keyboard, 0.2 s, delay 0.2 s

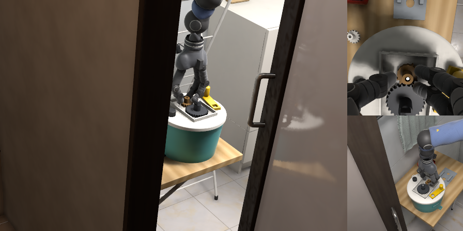R 133 899 1681, -1 100 0, 80 1 59, 26, tips 0 -25 177, 15 24 178, -15 24 178. Base. Camera 1083, 5 50 86, 100 -10 0

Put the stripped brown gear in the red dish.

> x17 thumb 0 4 0 index 0 -5 0 middle 0 -5 0
